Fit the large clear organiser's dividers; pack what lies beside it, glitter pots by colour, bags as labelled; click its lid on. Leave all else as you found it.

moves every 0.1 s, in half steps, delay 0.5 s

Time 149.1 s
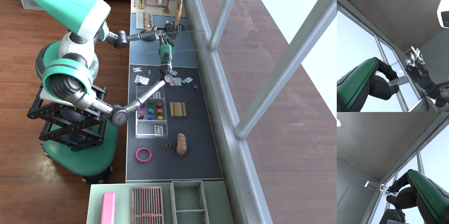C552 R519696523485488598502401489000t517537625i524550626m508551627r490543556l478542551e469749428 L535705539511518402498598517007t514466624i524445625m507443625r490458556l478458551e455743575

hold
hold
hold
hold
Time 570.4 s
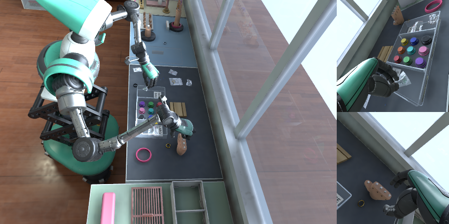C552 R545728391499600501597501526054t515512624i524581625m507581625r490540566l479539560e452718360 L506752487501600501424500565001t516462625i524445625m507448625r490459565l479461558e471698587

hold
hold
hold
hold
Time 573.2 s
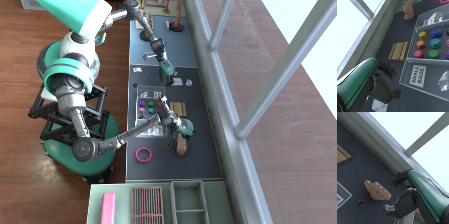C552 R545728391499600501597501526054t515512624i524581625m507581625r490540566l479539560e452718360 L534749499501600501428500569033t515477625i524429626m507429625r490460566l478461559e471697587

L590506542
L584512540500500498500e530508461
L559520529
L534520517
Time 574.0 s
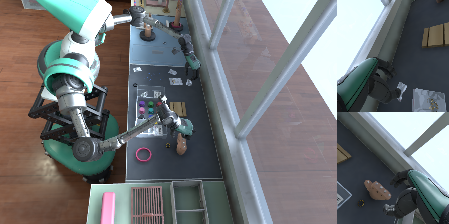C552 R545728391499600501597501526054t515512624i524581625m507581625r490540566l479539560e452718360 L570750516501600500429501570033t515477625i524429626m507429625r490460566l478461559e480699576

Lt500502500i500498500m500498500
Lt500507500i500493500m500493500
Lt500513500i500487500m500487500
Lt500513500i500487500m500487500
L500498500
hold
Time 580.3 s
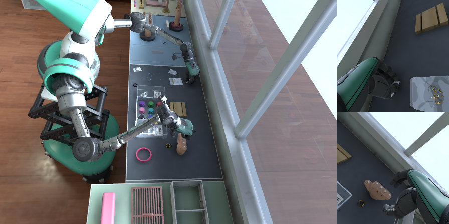C552 R545728391499600501597501526054t515512624i524581625m507581625r490540566l479539560e452718360 L571765519502600500437501578001t515463624i524448626m506447625r490460564l479461558e481708573

L498466500r500500501l500500502
L500482502
Lr500501501
hold
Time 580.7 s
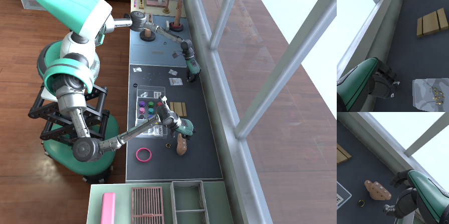C552 R545728391499600501597501526054t515512624i524581625m507581625r490540566l479539560e452718360 L571760519502600500437501578001t515464624i524448626m507447625r490459563l479461556e481705574

Lt500499500
Lr500500501
hold
Li500501500
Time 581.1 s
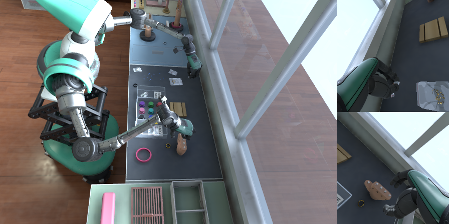C552 R545728391499600501597501526054t515512624i524581625m507581625r490540566l479539560e451718360 L571752519502600500437501578001t515464624i524448626m507447625r490459564l479461558e481702575

L489492493
L476482484500498500500
L451478468500496500500i500502499m500501500
L425482453500494500500
L410488444500494500500e473480535
L408492442500494500500e477480528
L406498441500492502500e482486520
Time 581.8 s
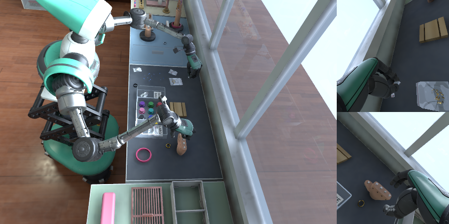C552 R545728391499600501597501526054t515512624i524581625m507581625r490540566l479539560e452718360 L569751518502600500437501578001t515464625i524449626m507447625r490460565l479461558e480701576

L406500441500492502500
L406502441500492502500
L406506441500492502500
L410514444500492502500
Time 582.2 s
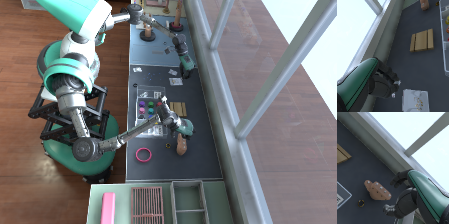C552 R545728391499600501597501526054t515512624i524581625m507581625r490540566l479539560e452718360 L556749510502600500434501575001t515464625i524449625m507448626r490460565l479461558e476698582

L417520450500494502500e511504489
L444534465500496502500e511510489
L476550484e507520491
L496556496e502524496
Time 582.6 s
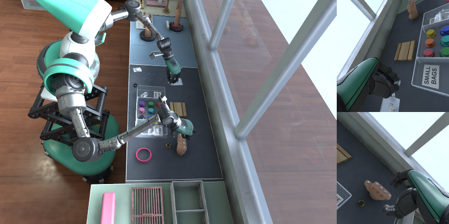C552 R545728391499600501597501526054t515512624i524581625m507581625r490540566l479539560e452718360 L536749497502600501430501571001t515464625i524449625m507448626r490460565l479461558e473696585

L498552500e502522496
L500532500
hold
L500500500
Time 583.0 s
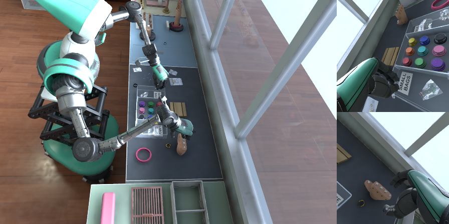C552 R545728391499600501597501526054t515512624i524581625m507581625r490540566l479539560e452718360 L519755487502600501426500568001t515464625i524449625m507448626r490460565l479461558e475699583

hold
hold
hold
hold
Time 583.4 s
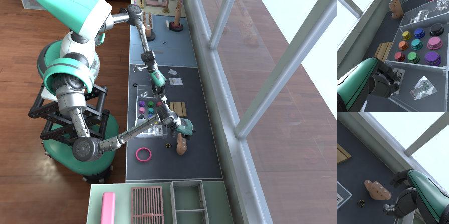C552 R545728391499600501597501526054t515512624i524581625m507581625r490540566l479539560e452718360 L519764487501600501426500568001t514464625i524449625m507448626r490460565l479461558e475702583

L500498500
Lt501501500i500497501m500497500l500500501
Lt500505500i500489501m500491500
L500498500t500508500i500489500m500487500r500500501
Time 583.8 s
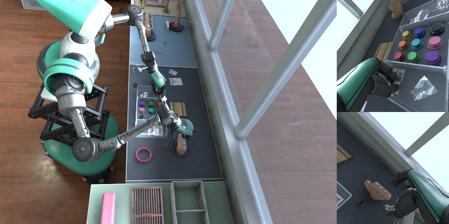C552 R545728391499600501597501526054t515512624i524581625m507581625r490540566l479539560e452718360 L519764487501600501426500568001t514464625i524449625m507448626r490460565l479461558e475702583

Lt500508500i500487501m500489500
Li500492499
hold
hold
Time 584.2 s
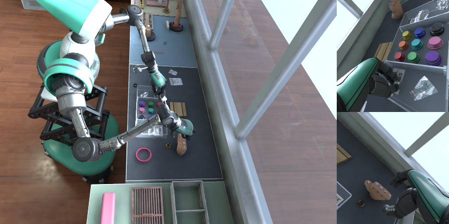C552 R545728391499600501597501526054t515512624i524581625m507581625r490540566l479539560e452718360 L519764487501600501426500568002t515464625i524448626m507447625r490460565l478461559e475702583

hold
hold
hold
hold
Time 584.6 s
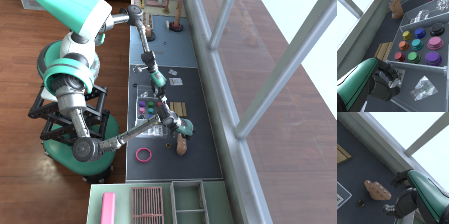C552 R545728391499600501597501526054t515512624i524581625m507581625r490540566l479539560e452718360 L519764487501600501426500568023t515472625i524435626m507434625r490460566l478461559e475702583

L500482500t500502500i500497500m500497500
L500464502500504500500t500505500i500495500m500495500
L505450514500518500500
L511448527500530500500
L520454544500536500500
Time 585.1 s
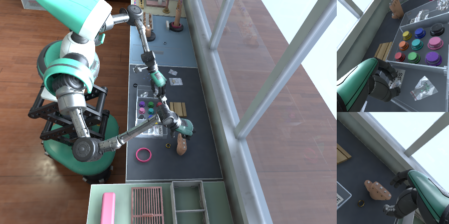C552 R545728391499600501597501526054t515512624i524581625m507581625r490540566l479539560e452718360 L519764487501600501426500568024t515473625i524434625m507434625r490460566l478461559e475702583

L525466554500538500500
L528474562498538500500
L528482564500540500500
L528486564500540500500
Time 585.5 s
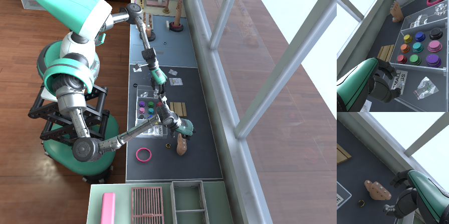C552 R545728391499600501597501526054t515512624i524581625m507581625r490540566l479539560e452718360 L519757487501600501430500572031t515476625i524430625m507430625r490460566l478461559e474700584

L530490563500540500500e494500505
L530494565500540500500
L528498566500540500500
L528502566500540500500
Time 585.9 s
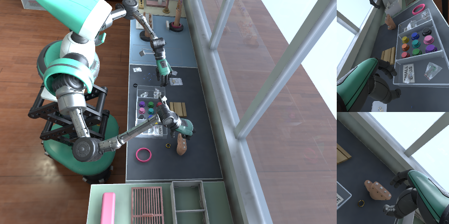C552 R545728391499600501597501526054t515512624i524581625m507581625r490540566l479539560e452718360 L524749498501600501452500588033t515478625i524429625m507429625r490460566l478461559e468697590

L528504564500540500500
L530504563502538500500
L530508563502538500500
L528512562500538500500e530500473
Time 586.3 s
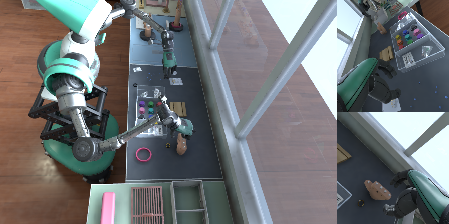C552 R545728391499600501597501526054t515512624i524581625m507581625r490540566l479539560e452718360 L531747512501600500479500598034t515478625i524429625m507429625r490460566l478461559e466697591

L526516558500538500500
L520520542502528498500
L512524525502518500500
L505516512
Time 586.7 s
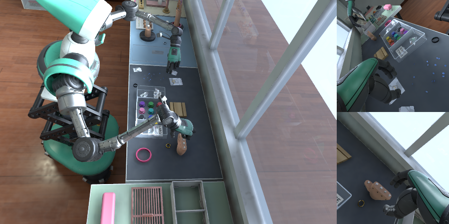C552 R545728391499600501597501526054t515512624i524581625m507581625r490540566l479539560e452718360 L537748526501600500508500600034t515478625i524429625m507429625r490460566l478461559e469700589

hold
hold
hold
L497516508500498498500
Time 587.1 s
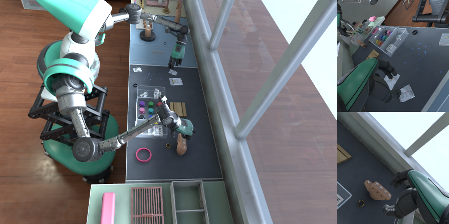C552 R545728391499600501597501526054t515512624i524581625m507581625r490540566l479539560e452718360 L542751538501600499533501594034t515478625i524429625m507429625r490460566l478461559e475701583

L496534516500496498500
L498542516500496500500
L499540508500496500500
L498536502
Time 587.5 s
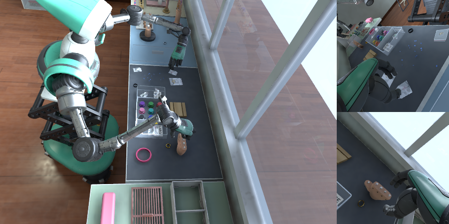C552 R545728391499600501597501526054t515512624i524581625m507581625r490540566l479539560e452718360 L543753539500600500536500593034t515478625i524429625m507429625r490460566l478461559e476701582

L500532500
L500518500
hold
hold
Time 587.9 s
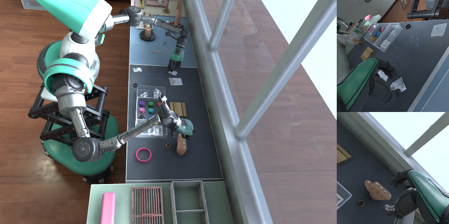C552 R545728391499600501597501526054t515512624i524581625m507581625r490540566l479539560e452718360 L543760542501600500534500594034t515478625i524429625m507429625r490460566l478461559e475704583

hold
L500500500
L500502500
hold
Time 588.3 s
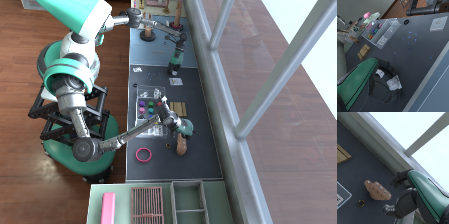C552 R545728391499600501597501526054t515512624i524581625m507581625r490540566l479539560e452718360 L543765542501600500534500594033t515478625i524429625m507429625r490460566l478461559e475706582

hold
L502502500t500493500i499504500m500505500
hold
Li500504500m500506500
L500502498t500494499i500504500m500506499
Lt500494499i500504500m500506499
Li500504500m500505500
Lt500496500i500504500m500504500
Lt500496500i500504500m500504500
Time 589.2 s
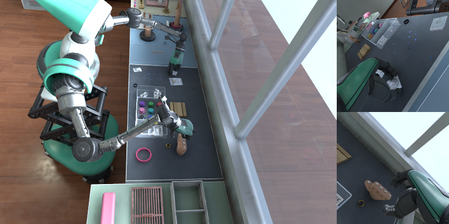C552 R545728391499600501597501526054t515512624i524581625m507581625r490540566l479539560e452718360 L543765542501600500534500594028t515475625i524432625m507432626r490460566l478461559e475706582

Lt500496500i500504500m500504500
Lt500495500i500504500
Lt500495500i500505500
Lt500497499i500501500
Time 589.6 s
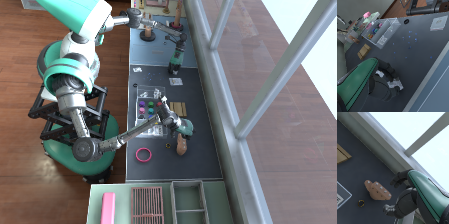C552 R545728391499600501597501526054t515512624i524581625m507581625r490540566l479539560e452718360 L543765542501600500534500594017t515470624i524436625m507439625r490460566l478461559e475706582

Lt500492498i499503499m499504499r500500498l501500498
Lr500500497
L500500500l501500497
Lr500500497
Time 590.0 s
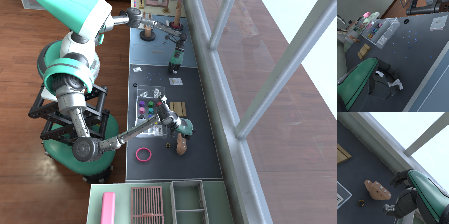C552 R545728391499600501597501526054t515512624i524581625m507581625r490540566l479539560e452718360 L543765542501600500534500594010t515468625i524441625m507443625r490460566l478461559e475706582

Lm500502499r500500497l500500498
Ll500500498
Li500502500r499499498
Lt500497499l500499498
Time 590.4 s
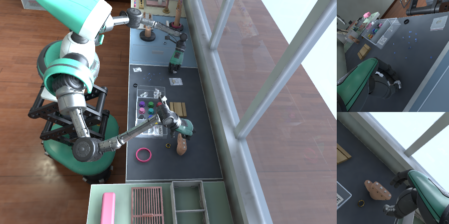C552 R545728391499600501597501526054t515512624i524581625m507581625r490540566l479539560e452718360 L543765542501600500534500594003t515463624i523444625m506446625r490460564l479461558e475706582

Lr499499498
Lr500499499
Lr500499499
L498494500
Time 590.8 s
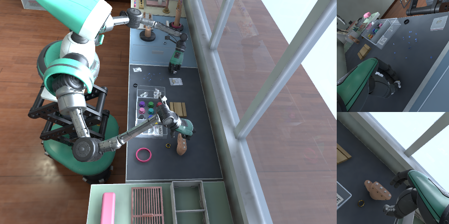C552 R545728391499600501597501526054t515512624i524581625m507581625r490540566l479539560e452718360 L543765542501600500534500594001t515461624i523444625m506448624r491460561l479460555e475706582

L498482500
L500468500m500501500e500482504
L500454500e500476504
L500448500t500499500r500500501l500500501
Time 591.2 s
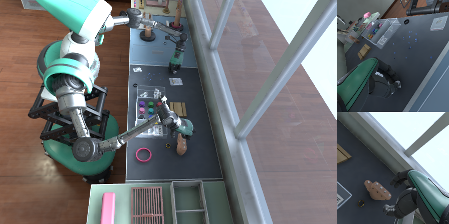C552 R545728391499600501597501526054t515512624i524581625m507581625r490540566l479539560e452718360 L543765542501600500534500594000t515461623i523444625m506448624r490459559l478459554e475706582

L500454500
L498468500
L500484500r500500501
Lt500501500l501501501
